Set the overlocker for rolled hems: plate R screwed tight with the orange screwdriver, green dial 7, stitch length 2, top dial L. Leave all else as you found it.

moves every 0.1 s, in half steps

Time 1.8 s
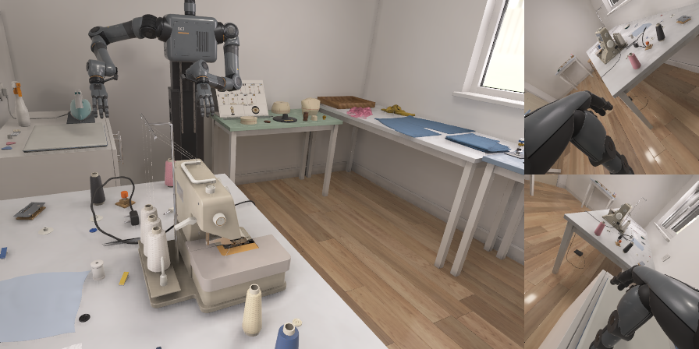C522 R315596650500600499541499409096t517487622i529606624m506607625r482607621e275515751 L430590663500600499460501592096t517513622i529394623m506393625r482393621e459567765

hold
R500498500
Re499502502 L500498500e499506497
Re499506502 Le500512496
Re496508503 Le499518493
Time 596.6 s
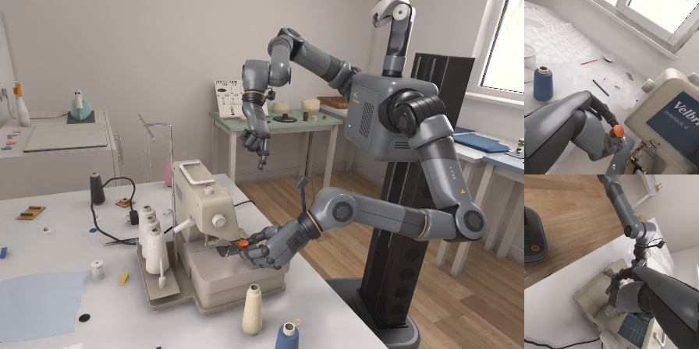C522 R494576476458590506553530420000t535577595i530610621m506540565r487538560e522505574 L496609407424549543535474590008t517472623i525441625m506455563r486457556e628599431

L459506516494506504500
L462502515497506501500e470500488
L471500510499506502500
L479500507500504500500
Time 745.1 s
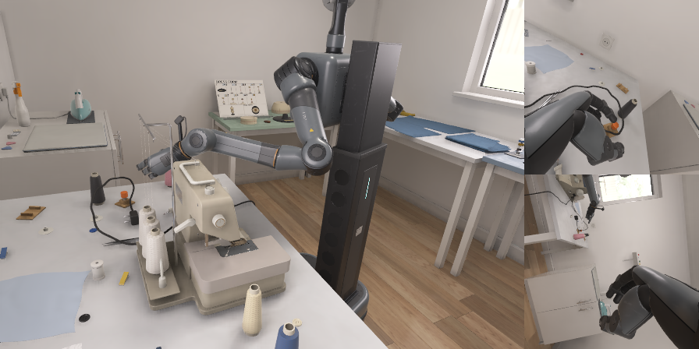C522 R543574696426562526441459430032t517522623i526571624m506571625r487540567e653571643 L415601508446551567564473572022t517480623i526427625m506456575r487460567e545581485

L554444535e548486507
L549450532e541486507
L535464524e530488503
L514486511e513494500
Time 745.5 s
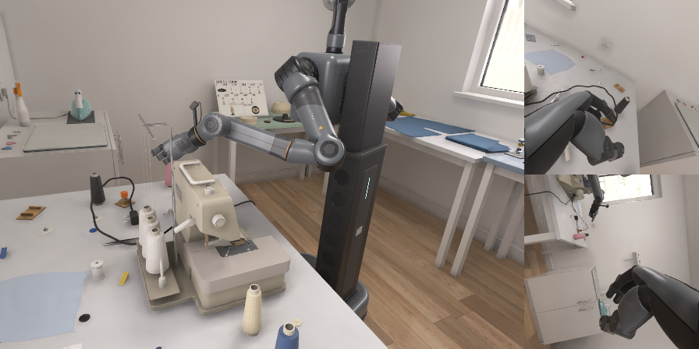C522 R543574696426562526441459430032t517522623i526571624m506571625r487540567e653571643 L424593514446551567563473572022t517480623i526427625m506456575r487460567e554578487

L503498504e503498499
Le501500498
hold
hold
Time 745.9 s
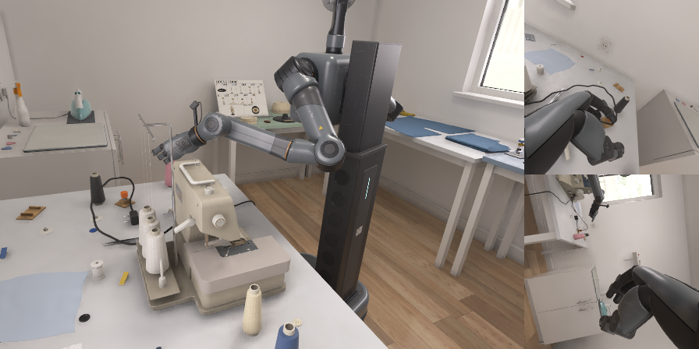C522 R543574696426562526441459430032t517522623i526571624m506571625r487540567e653571643 L424592514446551567564473572022t517480623i526427625m506456575r487460567e554578487

hold
hold
hold
hold
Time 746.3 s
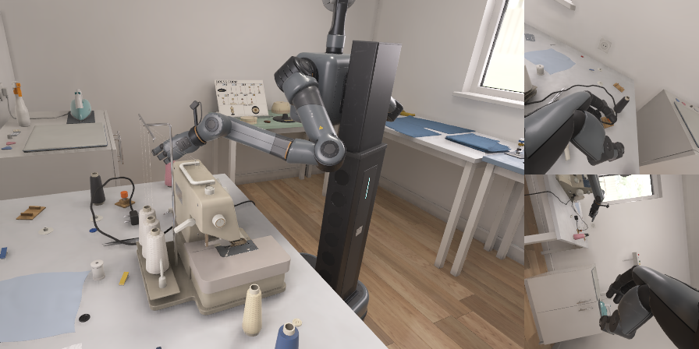C522 R543574696426562526441459430032t517522623i526571624m506571625r487540567e653571643 L424592514446551567564473572022t517480623i526427625m506456575r487460567e554578487

hold
hold
hold
hold
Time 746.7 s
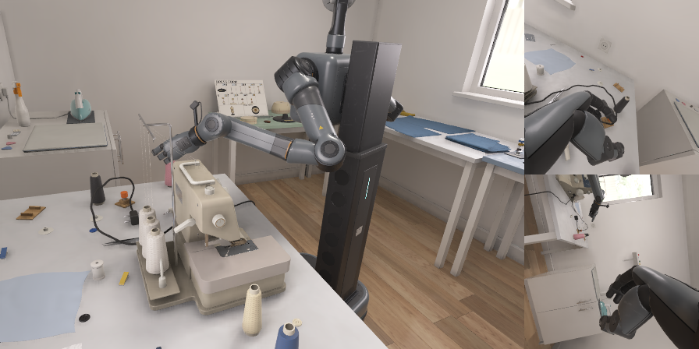C522 R543574696426562526441459430032t517522623i526571624m506571625r487540567e653571643 L424592514446551567564473572022t517480623i526427625m506456575r487460567e554578487

done
